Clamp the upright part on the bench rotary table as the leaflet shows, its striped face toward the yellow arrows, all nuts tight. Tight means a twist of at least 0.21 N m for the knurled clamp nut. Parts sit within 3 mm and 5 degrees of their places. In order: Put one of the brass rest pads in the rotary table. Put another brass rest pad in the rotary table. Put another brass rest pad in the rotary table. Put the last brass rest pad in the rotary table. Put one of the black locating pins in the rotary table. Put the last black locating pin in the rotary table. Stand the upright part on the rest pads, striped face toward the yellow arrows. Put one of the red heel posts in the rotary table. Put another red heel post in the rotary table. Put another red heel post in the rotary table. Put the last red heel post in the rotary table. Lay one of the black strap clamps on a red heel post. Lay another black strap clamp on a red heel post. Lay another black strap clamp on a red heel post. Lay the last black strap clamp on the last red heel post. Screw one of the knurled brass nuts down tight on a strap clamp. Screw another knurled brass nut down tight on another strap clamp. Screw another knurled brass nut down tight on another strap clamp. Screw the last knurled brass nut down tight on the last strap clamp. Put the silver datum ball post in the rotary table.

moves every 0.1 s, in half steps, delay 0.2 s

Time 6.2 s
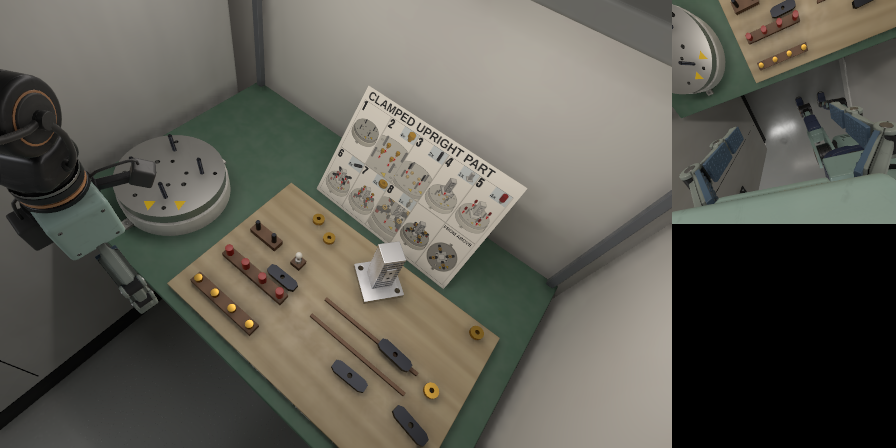C557 R438630309500600501571501429138e426530227

hold
B502502501
B505506502
B511512504
B516519505
B521524507
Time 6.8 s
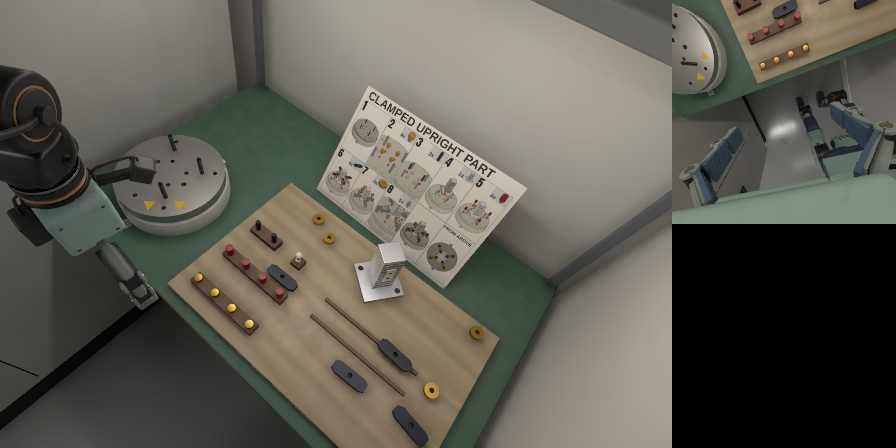C557 R437630311500600501571501430138e426530228

B525529508
B527532510
B529534510
B529534510
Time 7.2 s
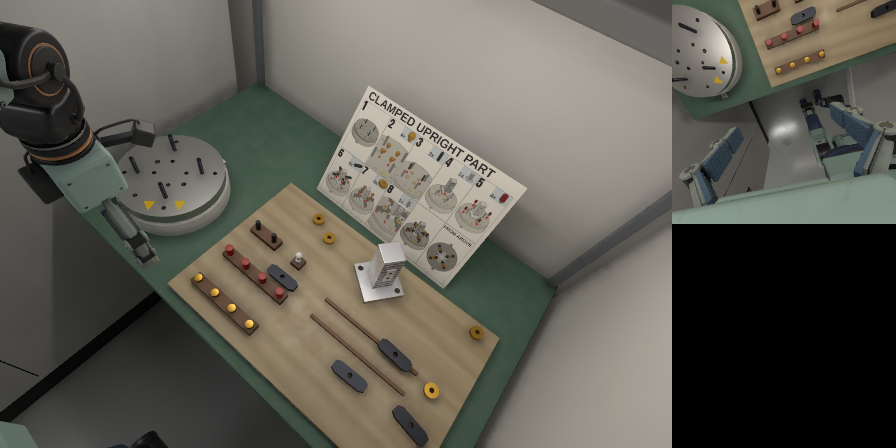C557 R434630326500600501573501431138e424530242

B529534510
B528532510
B526530509
B523526508
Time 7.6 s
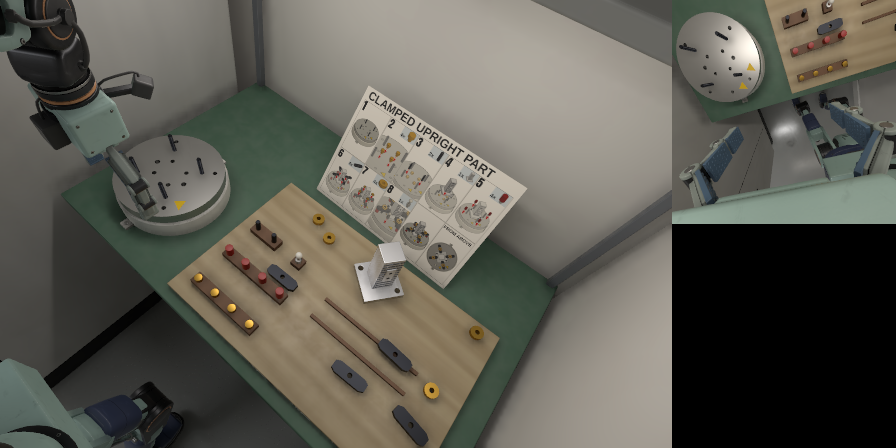C557 R428630347500600501575501434138e421530262

B519522507
B514517505
B509511503
hold
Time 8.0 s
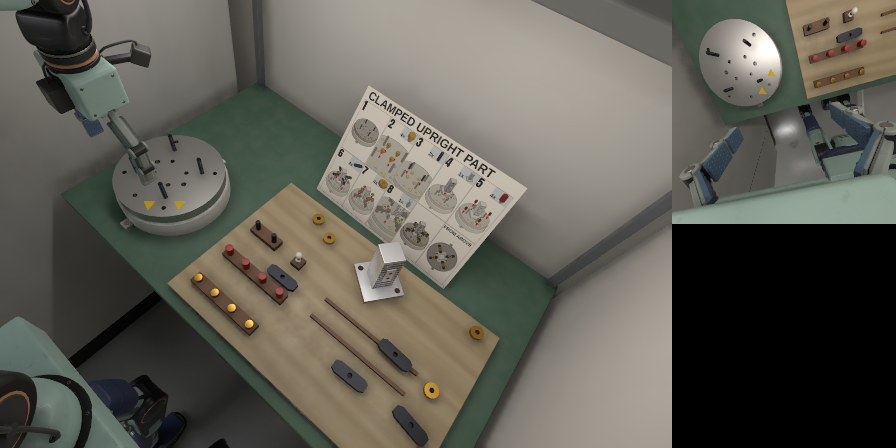C557 R423630362500600501576500436138e418530278

hold
hold
hold
hold
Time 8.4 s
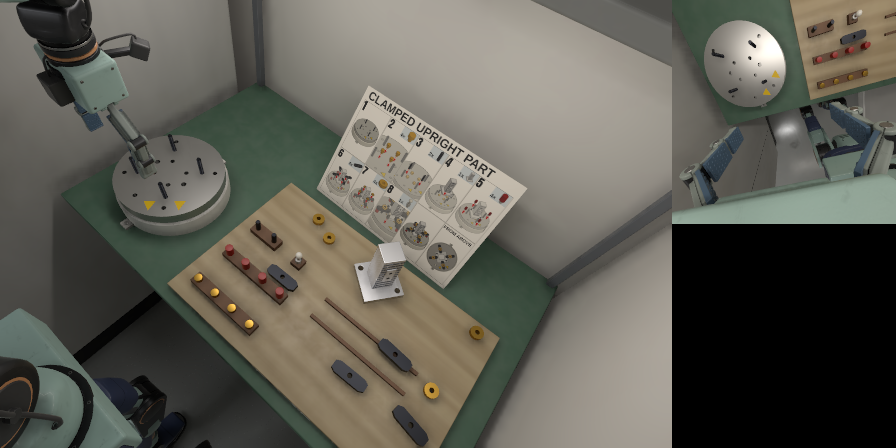C557 R423630364500600501577501436138e418530281

R505494494500500500460
R513492485500500500460
R524514476500502500460
R533544467500504500460
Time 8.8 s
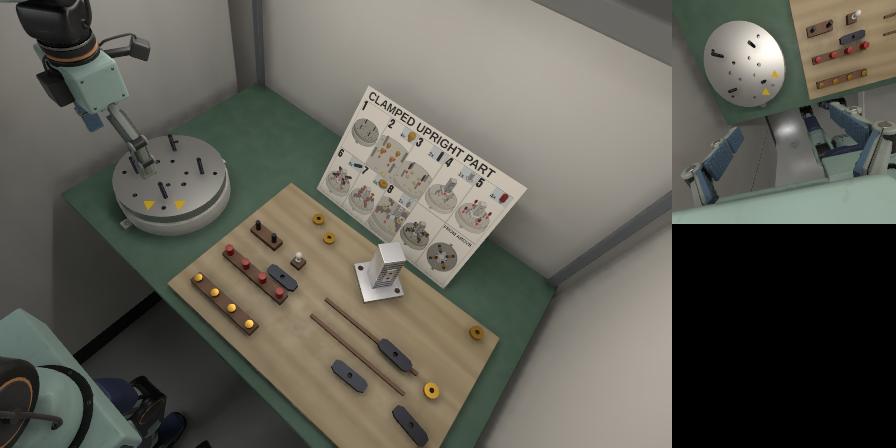C557 R423629363500600501577501436133e418530280

R542570460500504500460
R546588452500504500460
R546596452498506501460
R546598452500506500461
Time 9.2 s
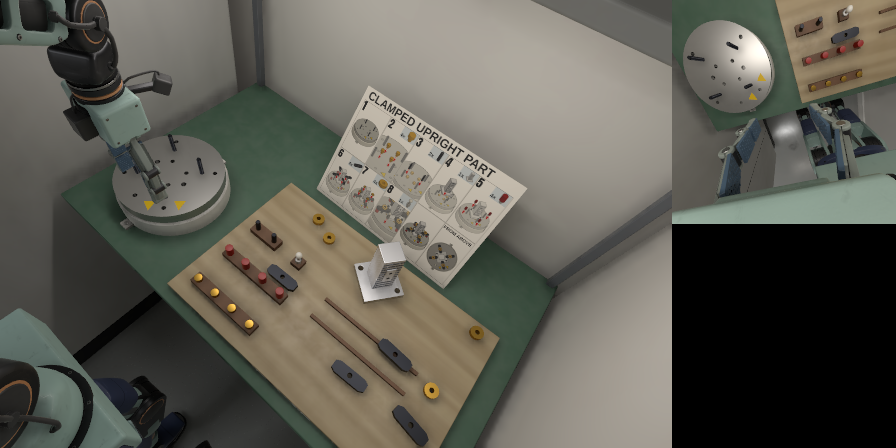C557 R431641355500600501575501434079e418529278

R546600455499504498500
R543596457499504498500
R536594462500504500500
R530586467500504500500
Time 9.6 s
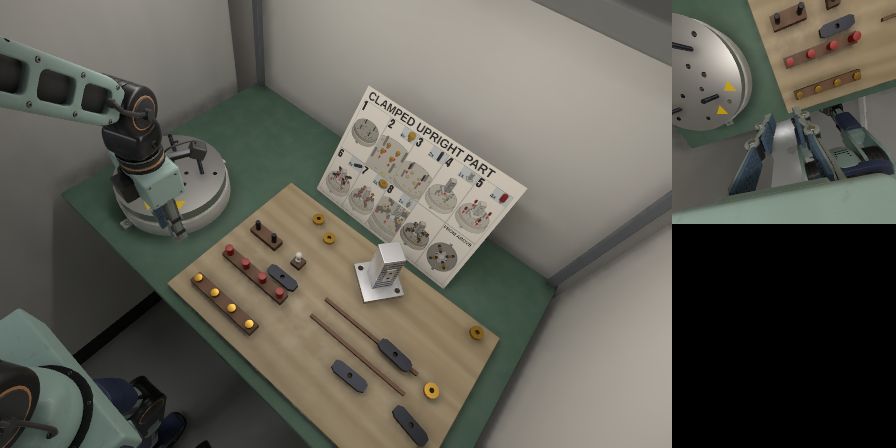C557 R441663345500600500573500431033e422531284

R522574476
R513560487
R504542495
R500528497
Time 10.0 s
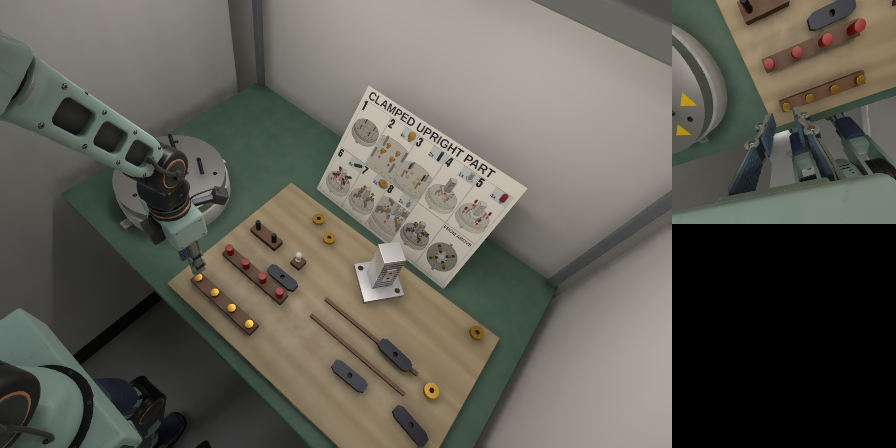C557 R447681339499600500571500430033e428536296

R500514500
R500506500
hold
hold
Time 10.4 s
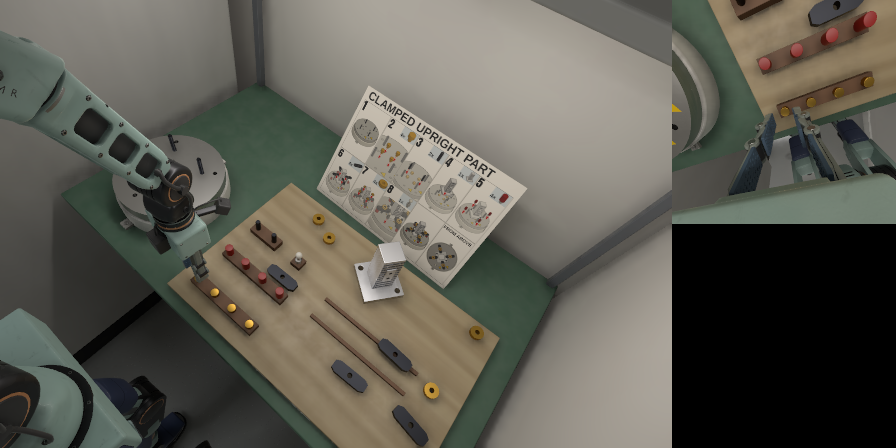C557 R448686339500600500571500430033e431539302

hold
R502516499
R503532498
R502534499
R500528500
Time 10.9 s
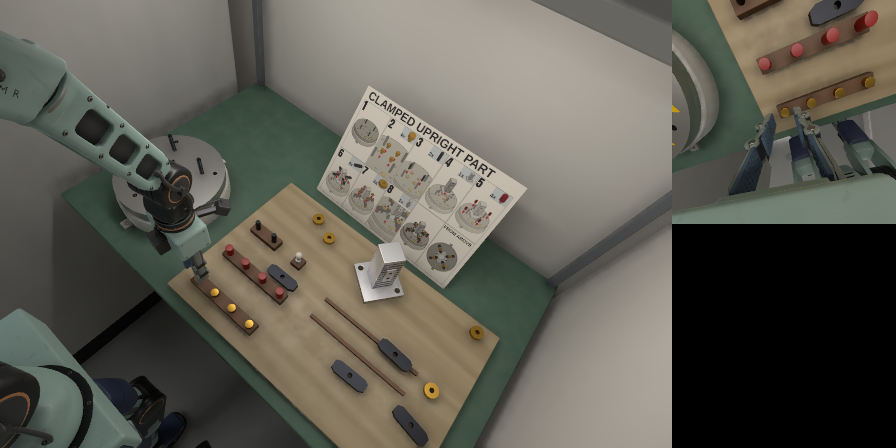C557 R448688338500600500571500430033e431539303

R499520498
R500512500
hold
R500502500
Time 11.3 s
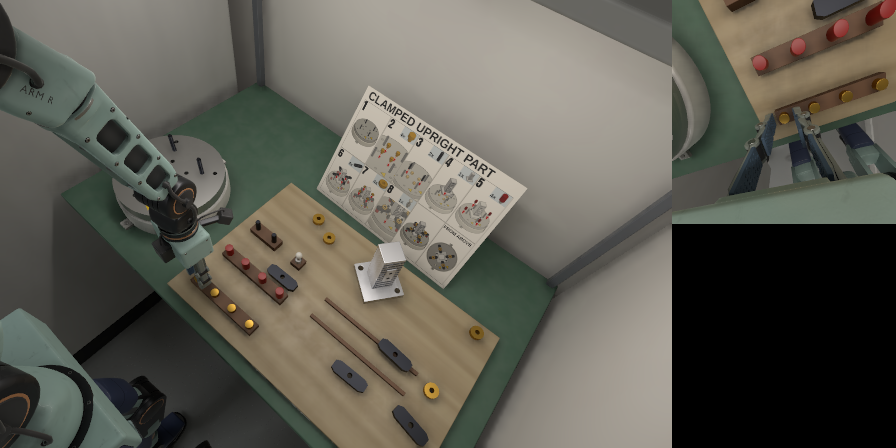C557 R448694338500600500571500430033e434543308

hold
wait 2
R500500500500502500467
hold
R500500500500500500500
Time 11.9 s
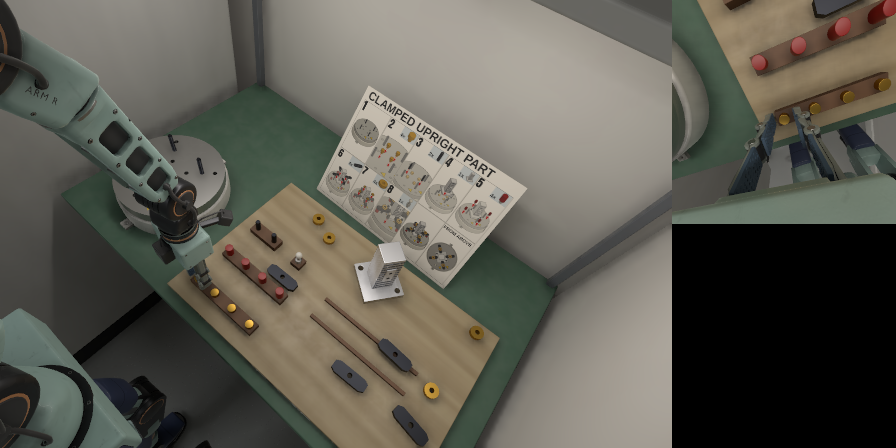C557 R448695338500600500571500429033e434543309

hold
hold
hold
R500490500
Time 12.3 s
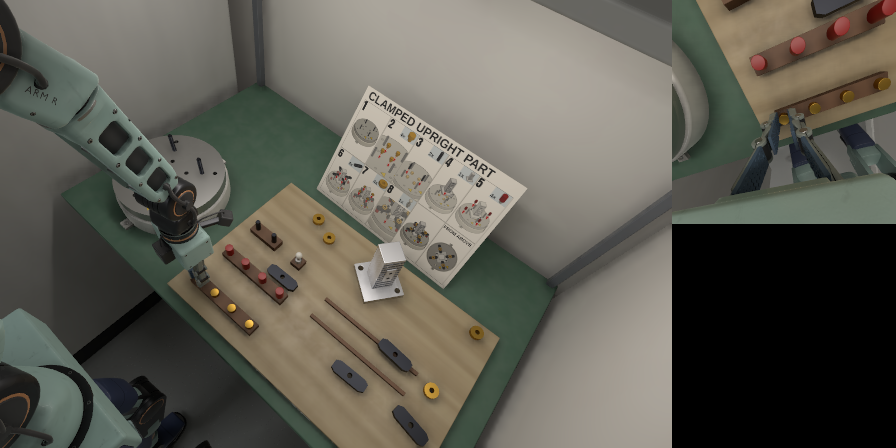C557 R448695338500600500571500429017e434543309

R500472500
R499454511
R498444530
R493442556
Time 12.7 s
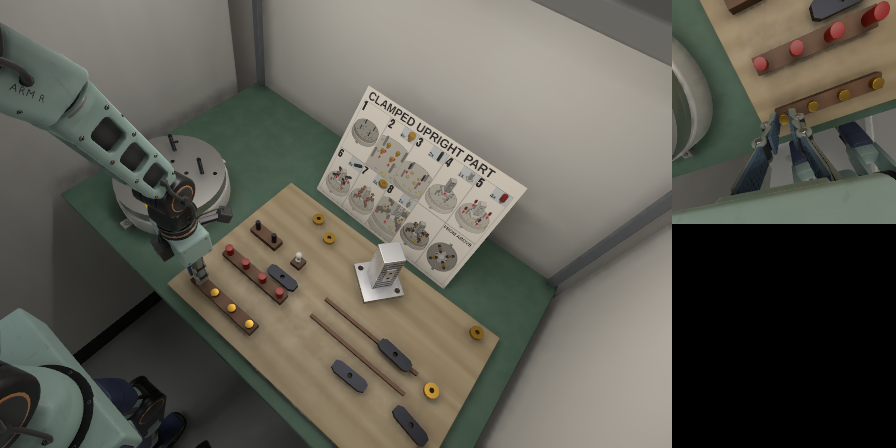C557 R448691338500600500571500429017e433542307

R486444587500502500500
R479452604500504500500
R471460610
R464466611500502500500
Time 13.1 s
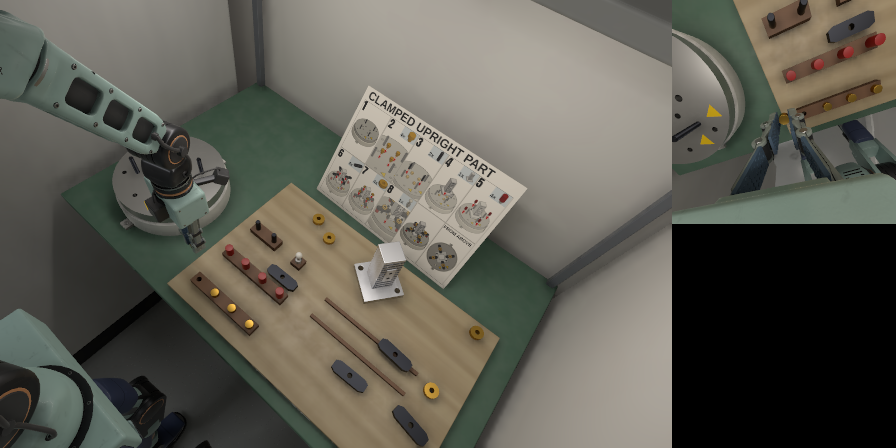C557 R446678353500600500570500428017e428538302

R456470610502502499500
R447476604502502499500
R437478599503502500500
R427484592503502500500
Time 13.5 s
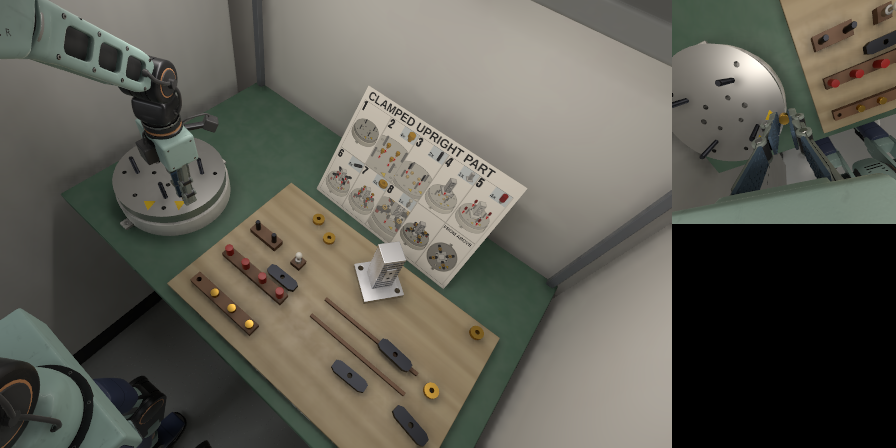C557 R437670377500600499569499427017e423543311

R419492578
R421504561
R434518538
R455526520
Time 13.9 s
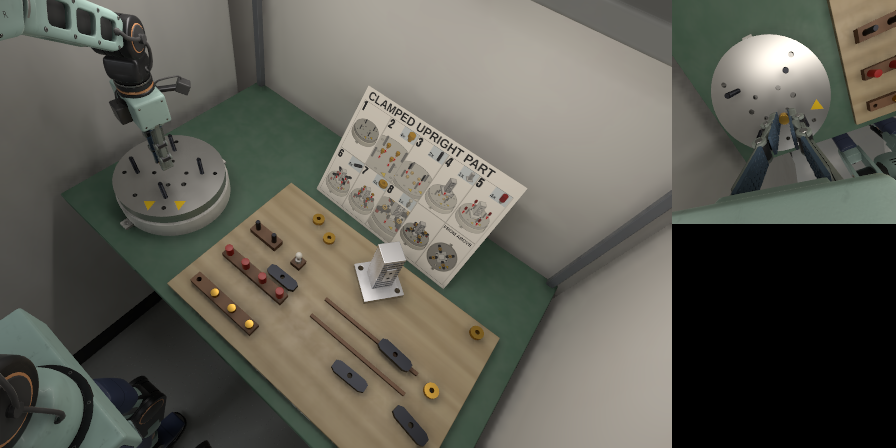C557 R420668396500600499568499426017e417550321

R479530506
R494526502
R500522500
R502514499
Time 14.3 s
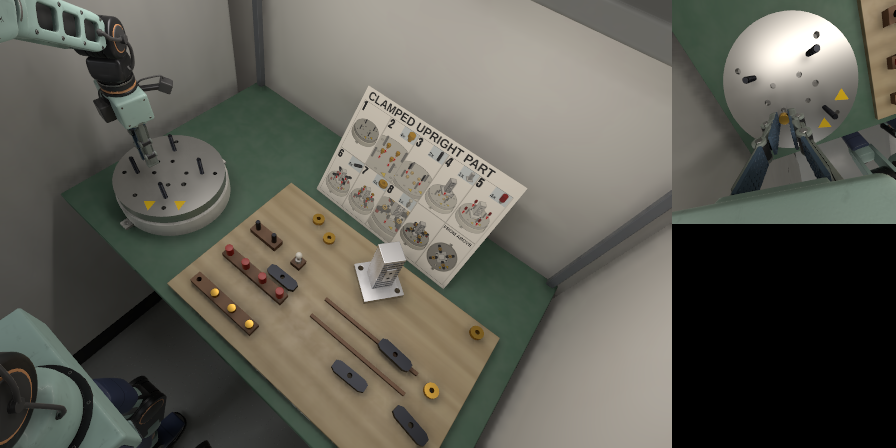C557 R412673400500600500568500426017e412555326

hold
R500500500
R500500500
hold
hold
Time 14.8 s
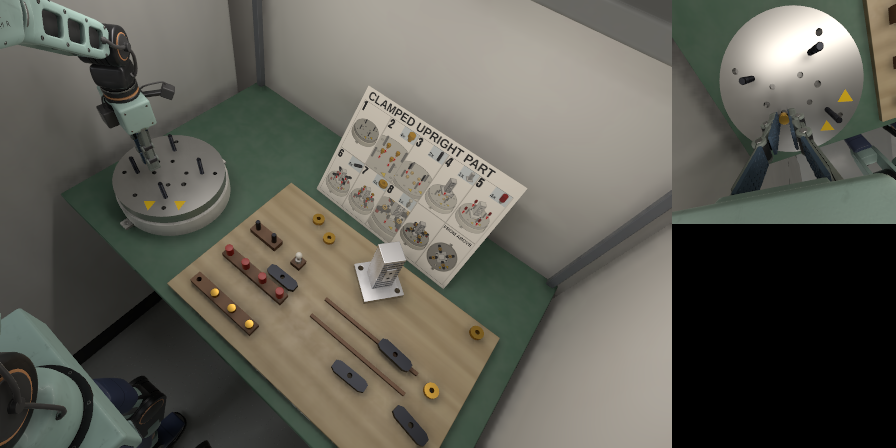C557 R412676400500600500568500426017e412556328

hold
R500504500
R498510501
R497512500
R497510500
R499510498
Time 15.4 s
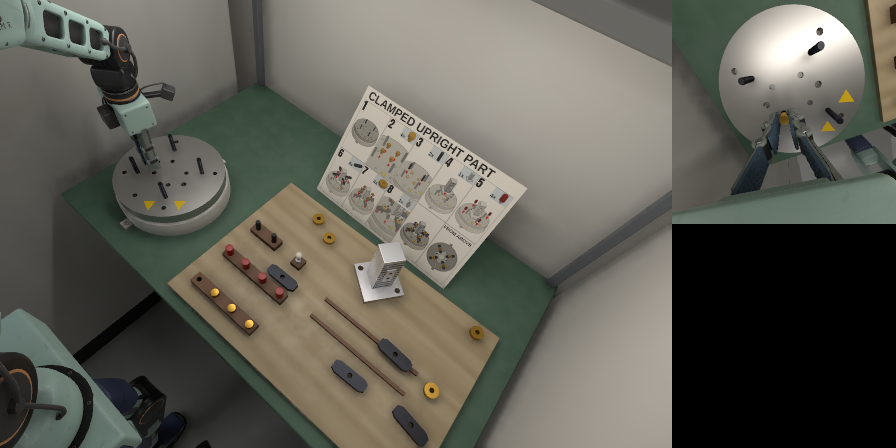C557 R412677400500600500568500426017e412557328

R500510500
R500510500
R501508502
R500508500
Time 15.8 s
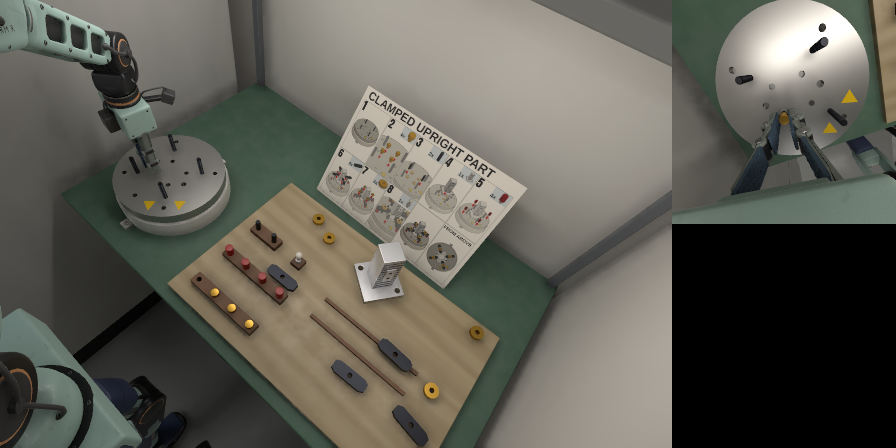C557 R411679400500600500568500426017e412558329

R500508500
R500508500
R500508500
hold
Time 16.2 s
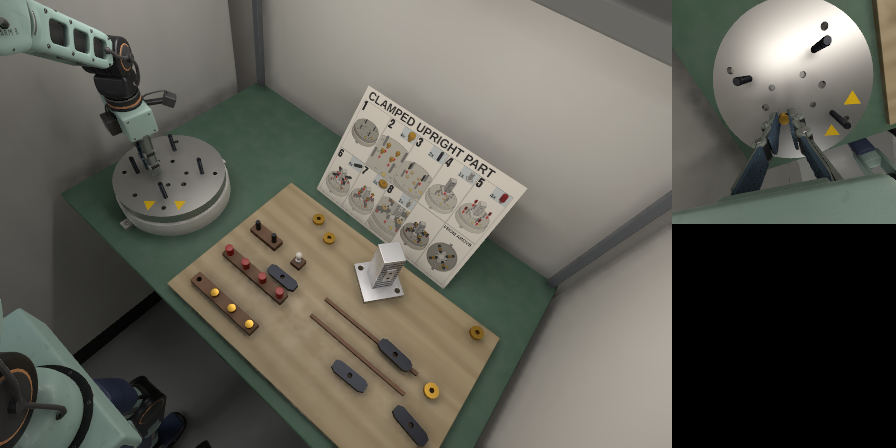C557 R411681400500600500568500426017e412559330

R500502500
hold
hold
R500500500500500500516
hold
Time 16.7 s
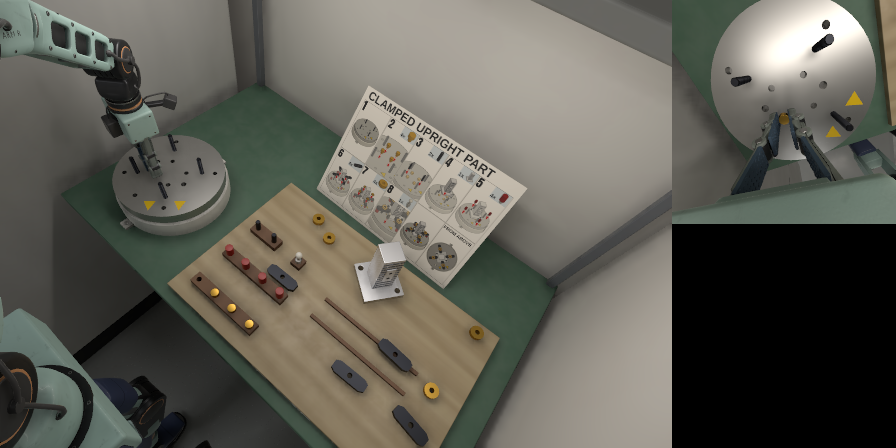C557 R412682400500600500568500426017e412559330

hold
hold
hold
hold
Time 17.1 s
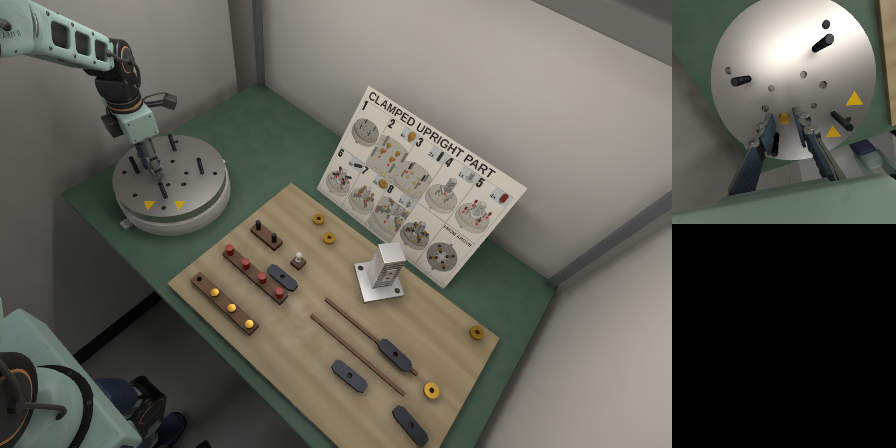C557 R411682400500600500568500426033e412559330

R500492500
R500478500
R510468497
R531466494
R559474478
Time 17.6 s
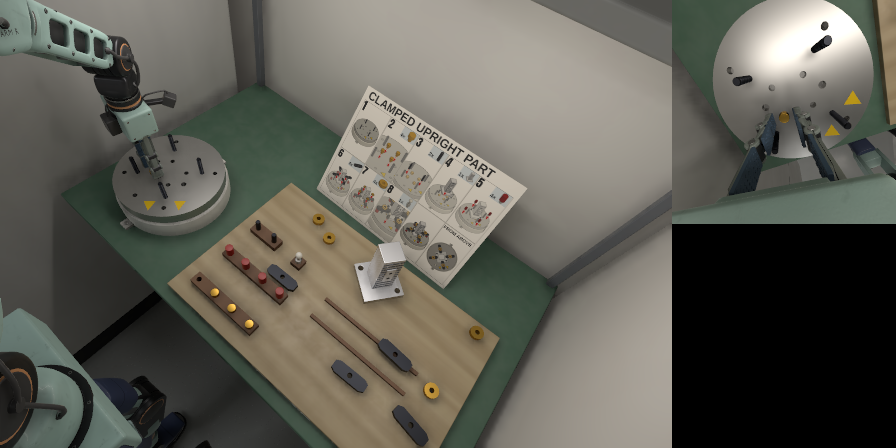C557 R411680400500600500568500426033e412558329

R581488455
R587500430
R581506412
R569510399
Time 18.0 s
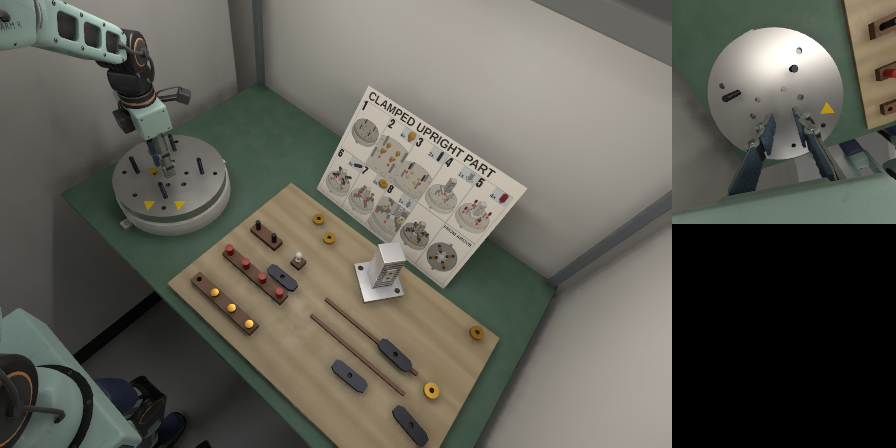C557 R423675395500600500568500427033e418553324

R557512390
R550514388
R545516385499500498500
R540518385
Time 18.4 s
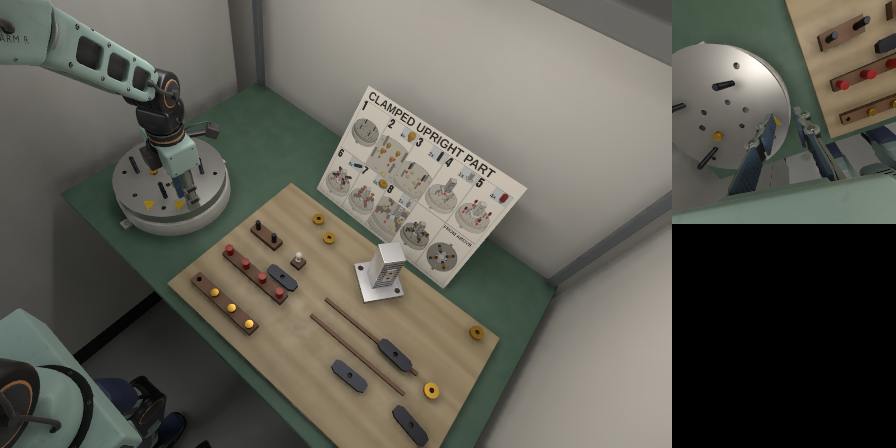C557 R439677373500600501568501427033e425544313

R539520384500498500500
R540526391
R543532401
R538538425
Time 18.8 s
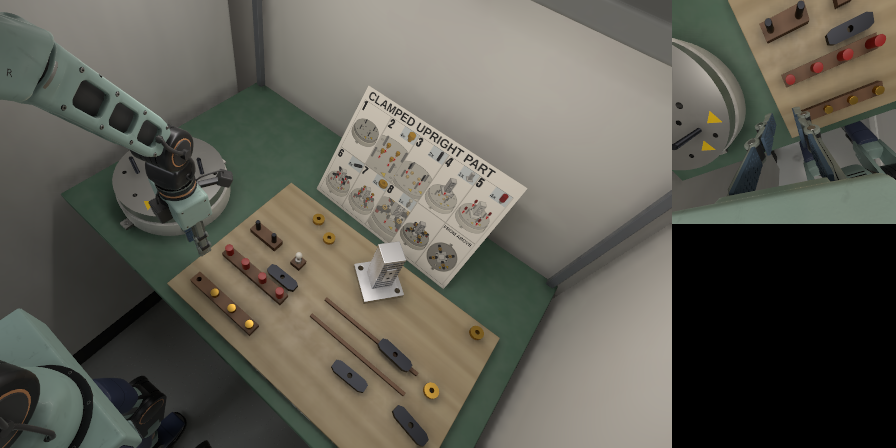C557 R449681348500600502568501427033e430538302

R529544452
R517544477
R508536491
R502522499
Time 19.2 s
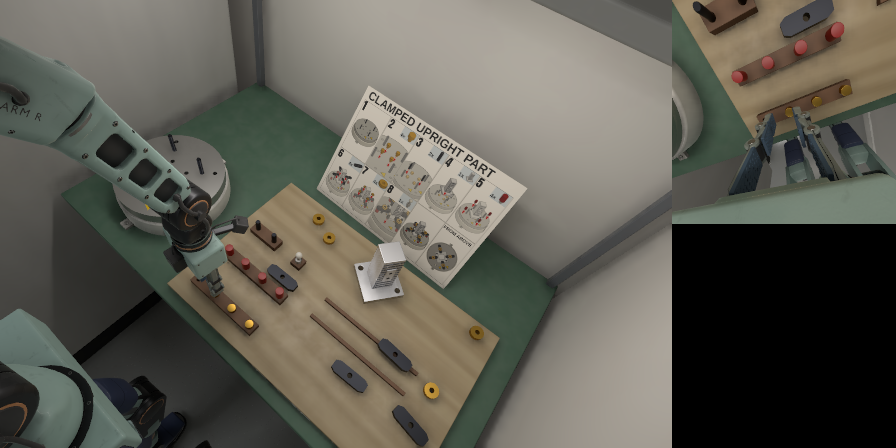C557 R457689331500600502569501427033e438539300

R500510500
hold
R500502500
hold
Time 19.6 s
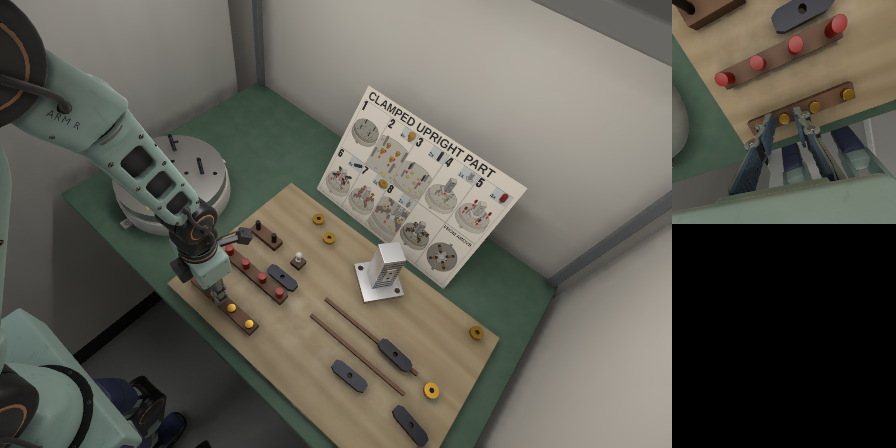C557 R458695330500600501569501427033e441542304

hold
R500502500500500500490
R500502500500500500490
R500502500500500500490
R500502500500500500472
hold
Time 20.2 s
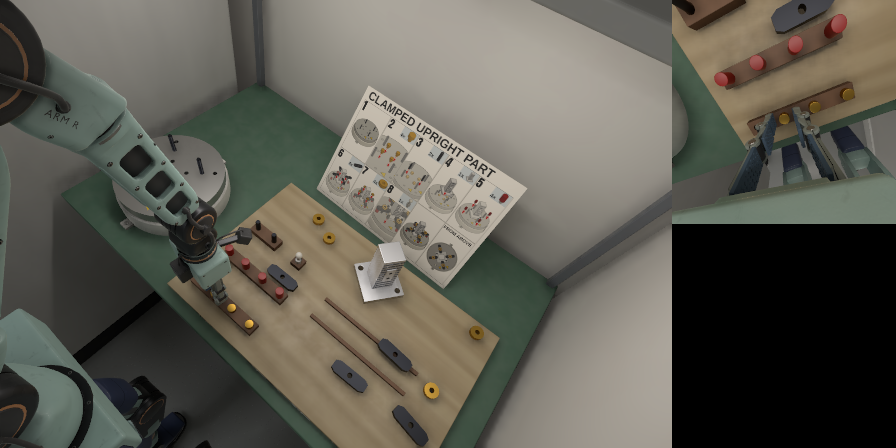C557 R458695330501600501569500427028e441543304

hold
hold
hold
R500490500
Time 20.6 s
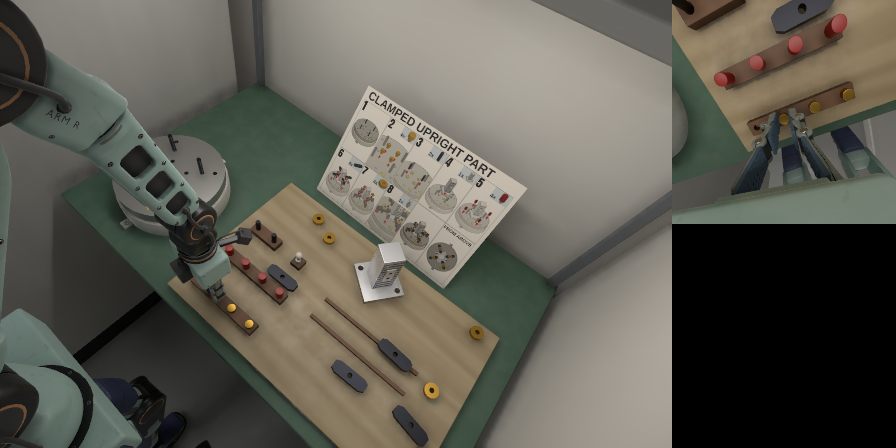C557 R458695330501600501569500427017e441543304

R500472500
R496454511
R489446529
R480448556
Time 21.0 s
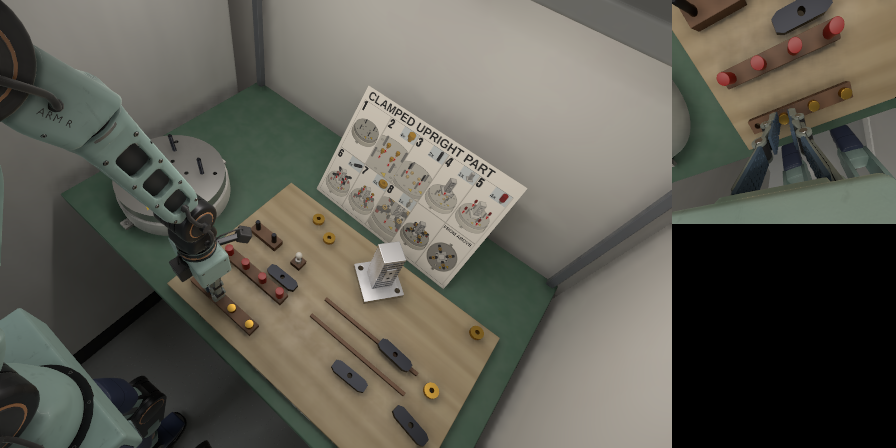C557 R458692330501600501569500427017e439541302

R468452586
R459458605500502500500
R457466609
R459472610
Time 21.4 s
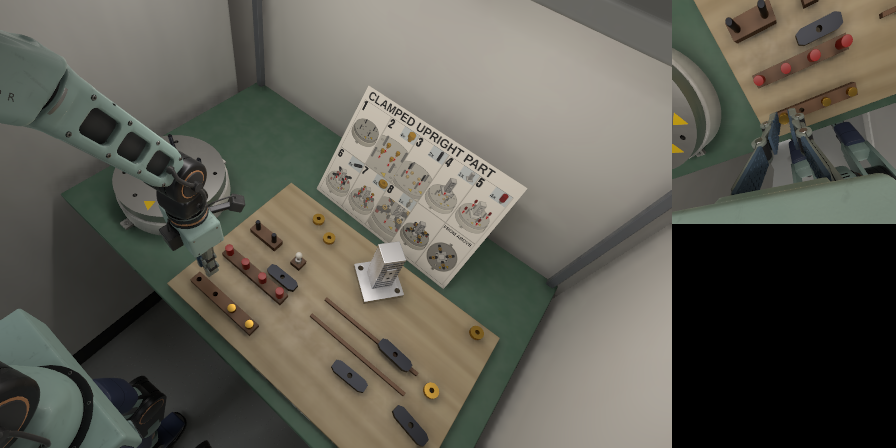C557 R454681342501600501568500427017e431537299

R457474611
R457476614
R457478614
R457484611
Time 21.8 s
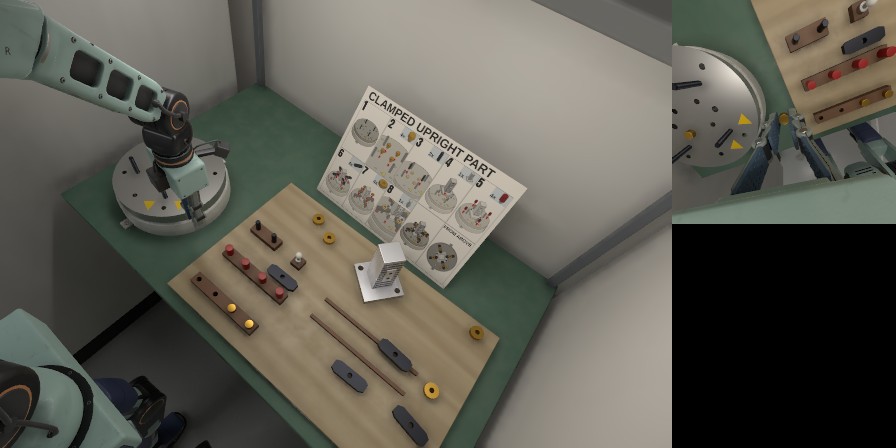C557 R444674366501600500568500426017e426541307

R457490609
R462500595
R471514573
R483524546503502500500
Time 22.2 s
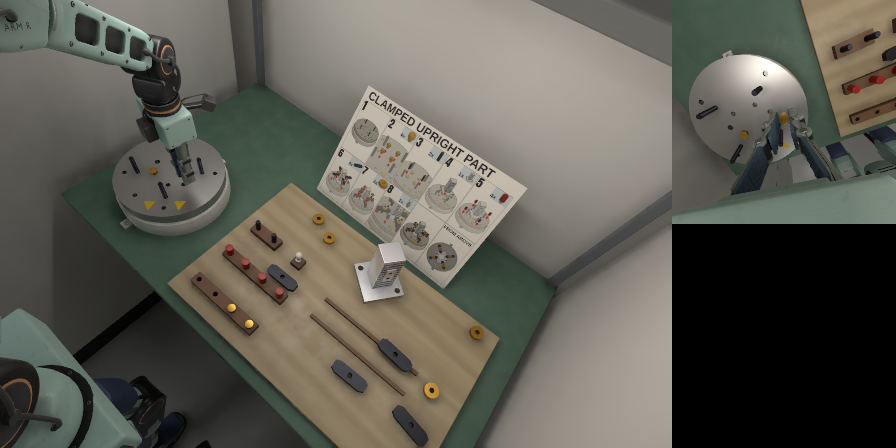C557 R434670391500600500568500426017e423549320

R493530520
R501528504
R502522499
R502512499
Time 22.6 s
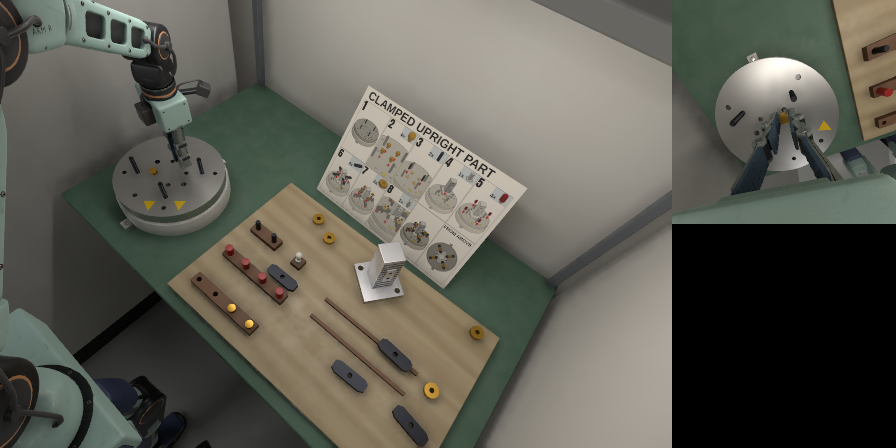C557 R430674402500600501567500426017e421557328

R500506500
hold
R500500500
hold
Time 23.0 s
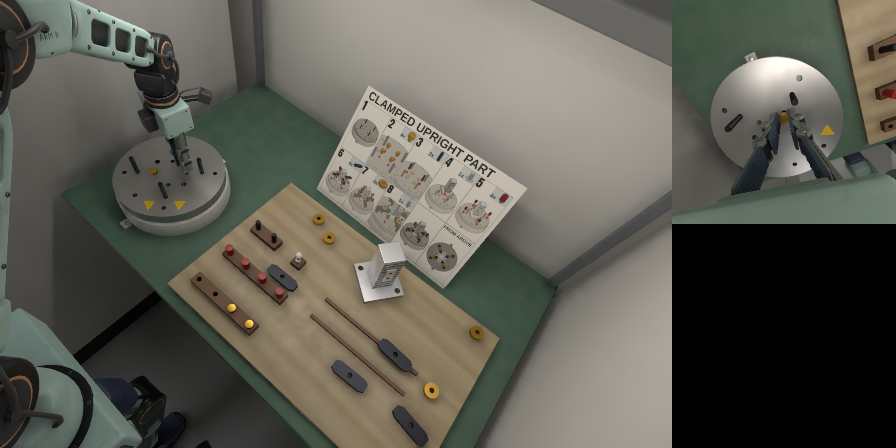C557 R430678402500600501567501426017e421558329

hold
R500502500
R499504498
R499506498
R500508500
R500510500
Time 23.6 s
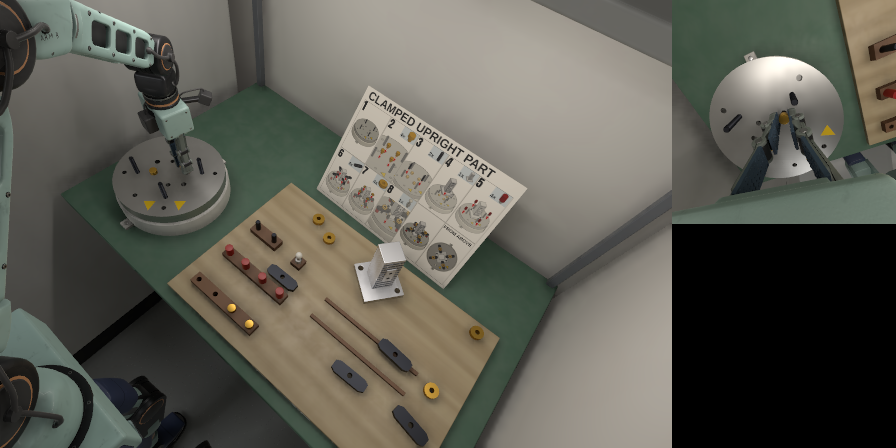C557 R430678402500600501567501426017e421558329

R500510500
R500508500
R500508500
R500510500
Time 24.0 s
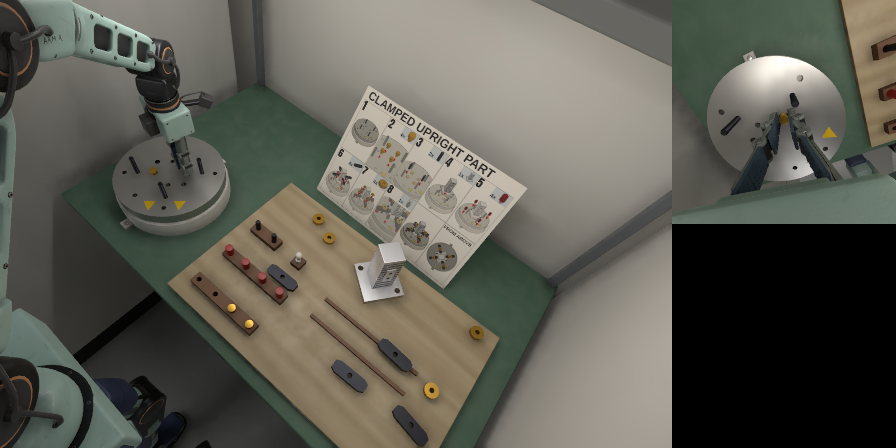C557 R430680402500600501567501426017e421559330

R500510500
R500508500
hold
hold
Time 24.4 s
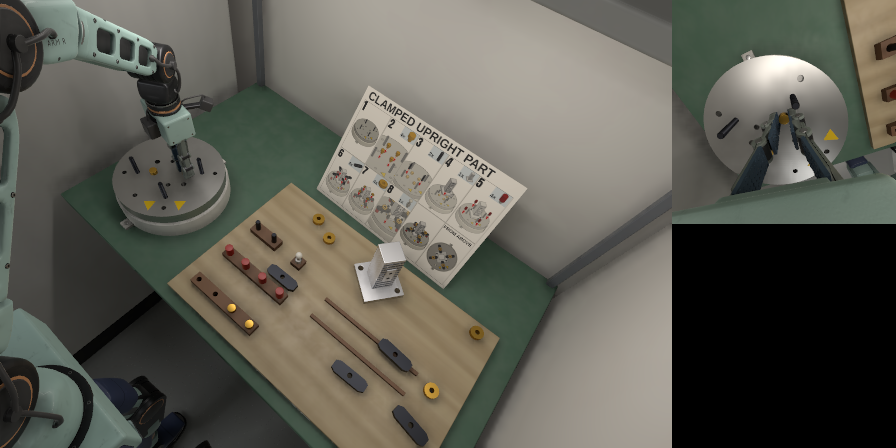C557 R430682402500600501567501426017e421560331

R500500500500500500516
hold
hold
hold
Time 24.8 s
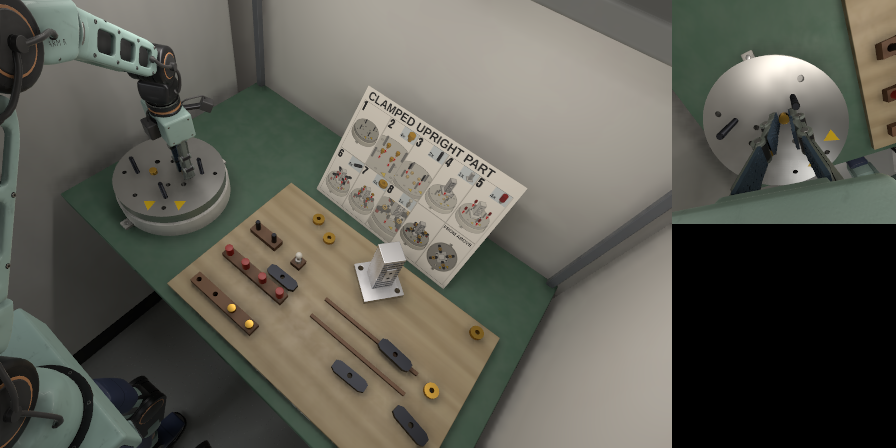C557 R430683402500600501567501426023e421560331

R500498500
R500486500
R500472497
R508462481
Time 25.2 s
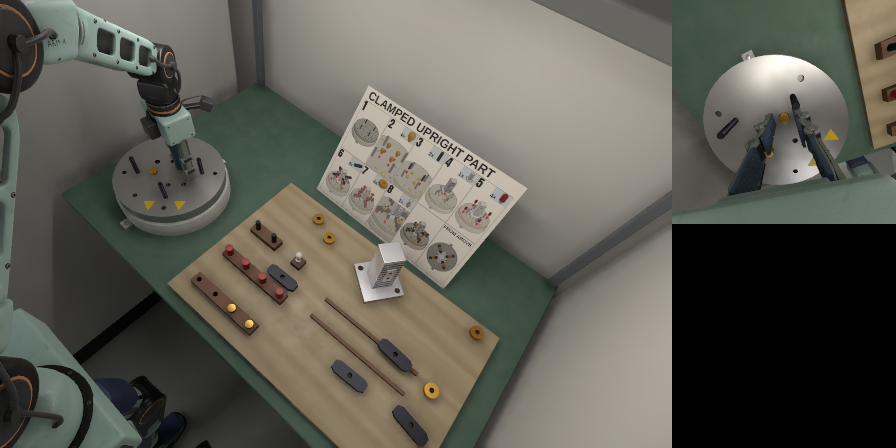C557 R430682402500600501567501426033e421560331

R518464461500498500500
R535476430500496500500
R547490403500496500500
R553502391498496501500
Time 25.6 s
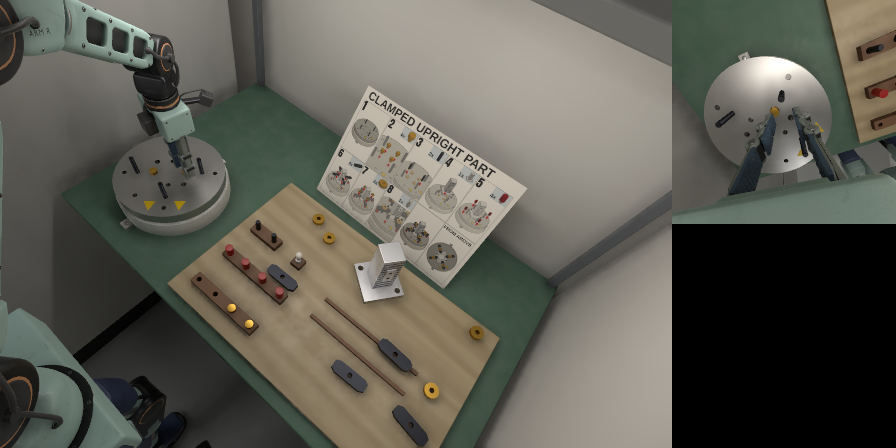C557 R433675396500600502568501427033e422554325

R553508388497496500500
R553512386497496500500
R552514387497494500500
R554518387
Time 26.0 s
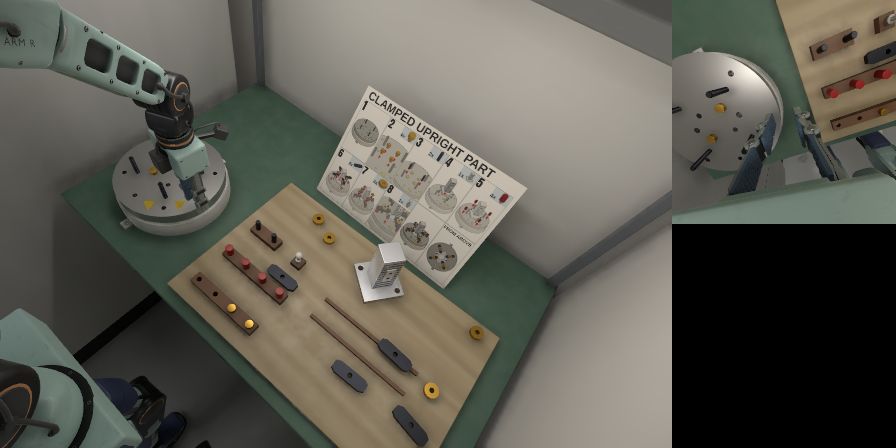C557 R444675372500600502570501429033e427544312

R553520388499496498500
R553522388500496500500
R551524390498496501500
R549530397497496500500
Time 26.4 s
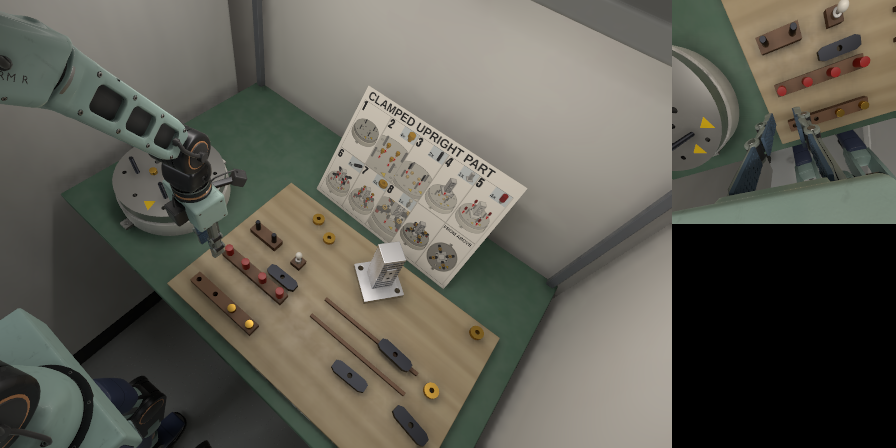C557 R456680347501600502573501431033e432539301

R543536409499496498500
R530542434
R519546460497498500500
R509540483
